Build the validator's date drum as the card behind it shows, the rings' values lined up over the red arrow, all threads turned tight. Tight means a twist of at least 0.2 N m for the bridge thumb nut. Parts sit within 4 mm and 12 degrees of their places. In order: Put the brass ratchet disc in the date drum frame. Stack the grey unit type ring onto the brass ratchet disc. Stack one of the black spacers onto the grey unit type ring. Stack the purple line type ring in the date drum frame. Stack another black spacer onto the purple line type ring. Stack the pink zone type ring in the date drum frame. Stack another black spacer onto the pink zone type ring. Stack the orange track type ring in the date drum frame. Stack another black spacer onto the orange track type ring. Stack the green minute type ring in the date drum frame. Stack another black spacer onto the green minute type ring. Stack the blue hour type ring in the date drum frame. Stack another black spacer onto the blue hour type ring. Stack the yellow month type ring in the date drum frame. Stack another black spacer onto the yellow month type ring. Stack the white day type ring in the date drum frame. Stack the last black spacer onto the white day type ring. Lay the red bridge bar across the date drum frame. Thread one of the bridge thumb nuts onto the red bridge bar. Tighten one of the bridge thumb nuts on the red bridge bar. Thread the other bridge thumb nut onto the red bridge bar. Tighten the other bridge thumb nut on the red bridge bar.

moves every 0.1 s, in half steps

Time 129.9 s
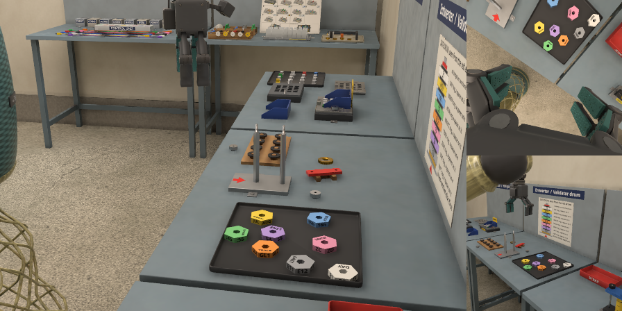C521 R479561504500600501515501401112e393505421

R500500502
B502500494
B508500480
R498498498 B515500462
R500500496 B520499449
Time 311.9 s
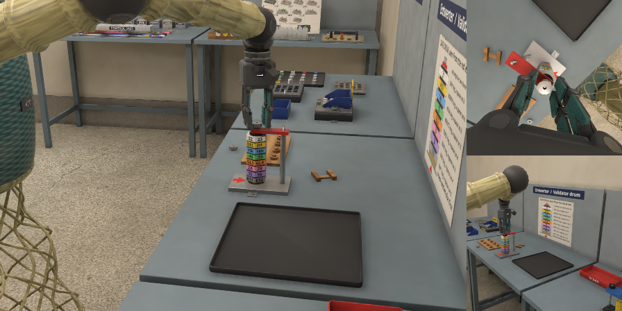C521 R513604576500600500404500471034e452519478

R500500502500396500500
R500500500500396500500
R500498500500396500500
R500500500500398500500
R500500502500398500500
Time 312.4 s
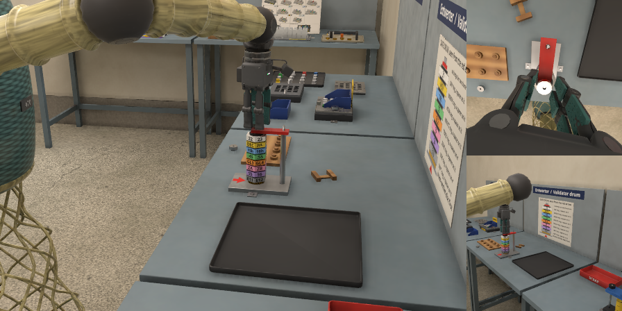C521 R513604576500600500471500404034e453526475

R500500502500398500500
R500500500500400500500
R500500500500408500500
R498500500500426500479
R498500500500460500500
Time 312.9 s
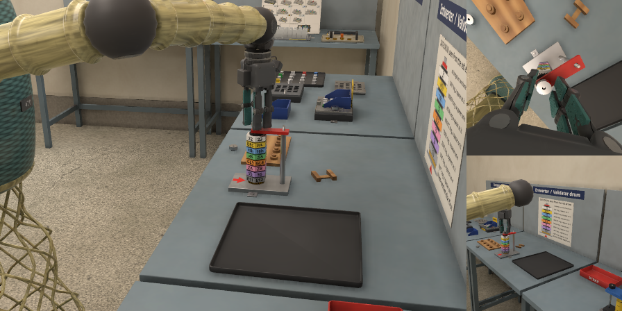C521 R513604576500600500554500416029e454532474

hold
hold
hold
hold
R500500502500534500500
R500500502500568500500
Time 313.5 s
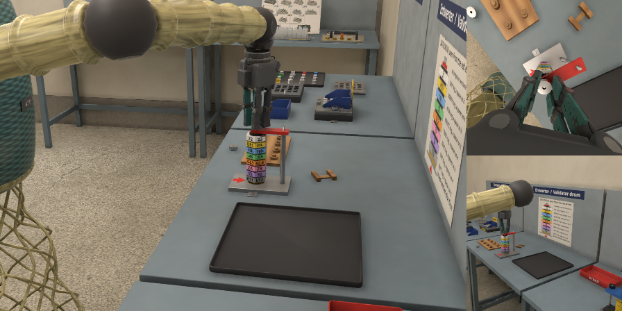C521 R513604576500600500550500413022e454531474

R500500502500588500500
R500500502500598500500
R500500502500602500500
R500500502500602500500
R500500502498602500500
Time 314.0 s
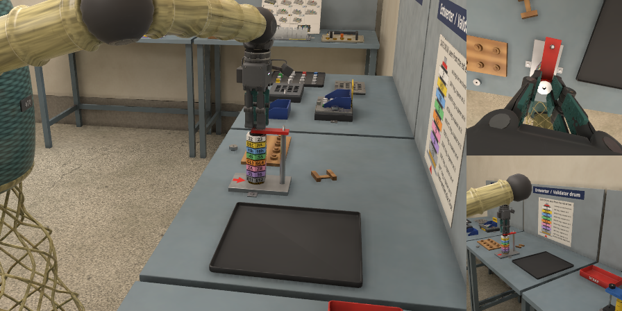C521 R513604576500600500463500407022e453525475

R500500502498602500500
R500500502500604500500
R500500502500606500500
R500500502500606500500
R500500502500606500500
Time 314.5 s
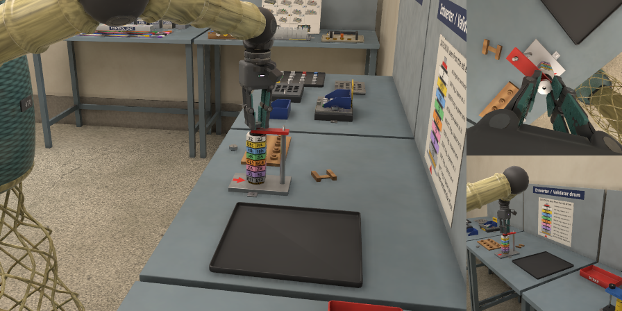C521 R513604576500600500402500479022e451518478

R500500502500608500500
R500500502500608500500
R500500502498608500500
R500500502498608500500
R500500502500608498500
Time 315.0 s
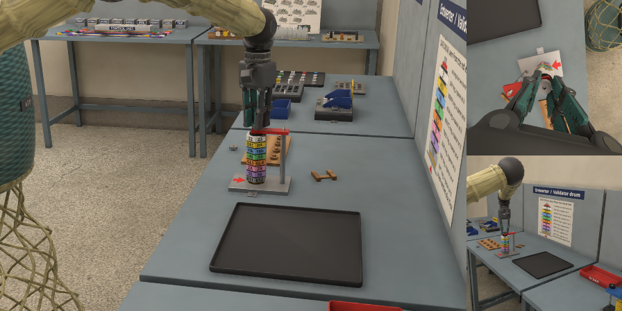C521 R513604576499600500424500565022e449508483

R500500502500606498500e487456530
R500500502498606500500
R500500502498608500500
R500502502500610500500
R500502500500612498500
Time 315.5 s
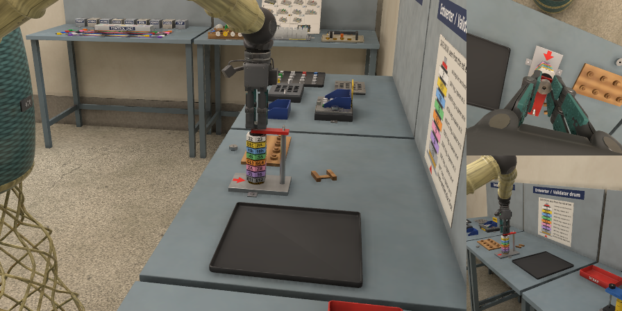C521 R513604576500600501525500597022e445497491

R500502500498612500500
R500502500498612500500e479452554
R500502502498614500500
R500502502498616500500
R500502500498604500500
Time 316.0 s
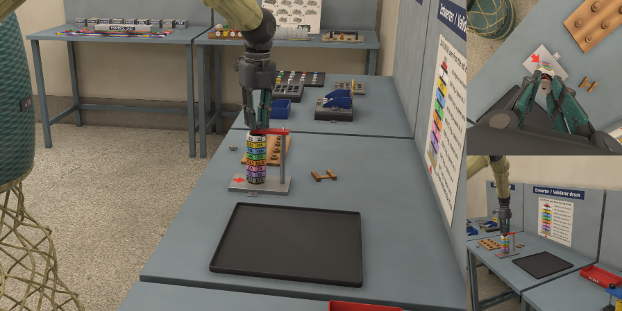C521 R513604576500600501597500524022e440485505

R500502500498584500500
R500502500498552500500
hold
hold
hold
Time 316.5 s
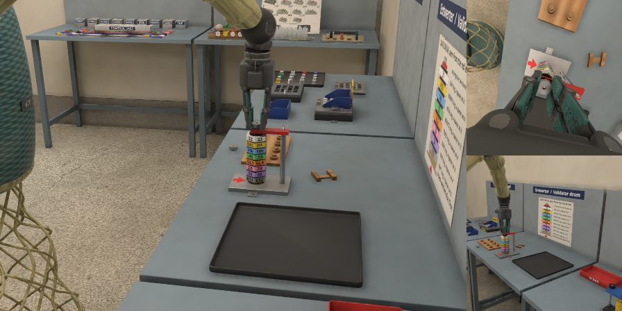C521 R513604577500600500599500483022e437481512

R500502500500498500512
hold
hold
hold
R500498502500484500500
